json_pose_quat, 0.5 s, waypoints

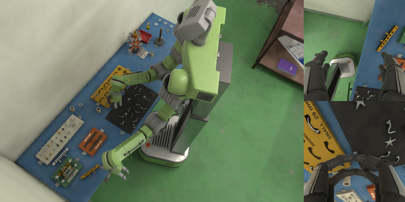R 437 97 33, 12 15 -98, -76 65 0, 0, tips 19 -7 131, 18 6 131, -18 6 130, -18 -6 130. L 297 533 129, 0 0 -100, 98 -18 0, 126, tips 18 74 147, 18 -74 147, -18 -74 147, -18 74 147. Base. Camera 150 791 1505, 2 -47 -88, -97 -21 9
{"right": {"position": [0.437, 0.097, 0.033], "rotation": [0.087, -0.419, 0.903, 0.041], "gripper": 0.000, "thumb": [0.019, -0.007, 0.131], "index": [0.018, 0.006, 0.131], "middle": [-0.018, 0.006, 0.130], "ring": [-0.018, -0.006, 0.130]}, "left": {"position": [0.297, 0.533, 0.129], "rotation": [0.001, 0.767, 0.642, 0.000], "gripper": 0.126, "thumb": [0.018, 0.074, 0.147], "index": [0.018, -0.074, 0.147], "middle": [-0.018, -0.074, 0.147], "ring": [-0.018, 0.074, 0.147]}, "base": [0.000, 0.000, 0.000]}

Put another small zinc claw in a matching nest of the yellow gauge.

{"right": {"position": [0.476, 0.047, 0.025], "rotation": [0.084, -0.509, 0.855, 0.050], "gripper": 0.001, "thumb": [0.019, 0.001, 0.126], "index": [0.018, -0.007, 0.123], "middle": [-0.018, -0.006, 0.123], "ring": [-0.018, 0.006, 0.123]}, "left": {"position": [0.297, 0.532, 0.129]}}
